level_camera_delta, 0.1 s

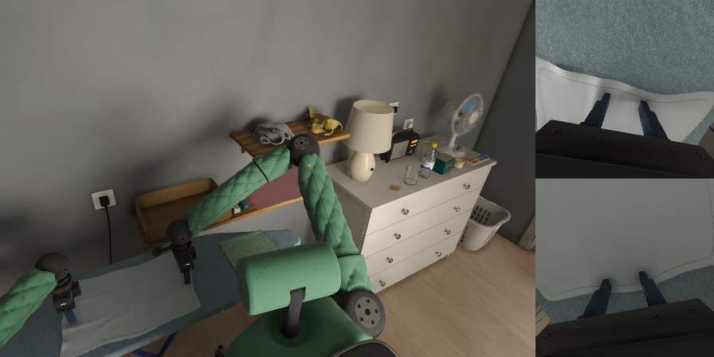R -263 983 883, 0 100 0, -47 0 88, 50. L -591 981 711, 0 100 0, -47 0 88, 50. Base. Camera 975, 2 53 85, 100 -4 0

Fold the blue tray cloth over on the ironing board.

R500502500500500500492 L500503500500500500494 B500500500
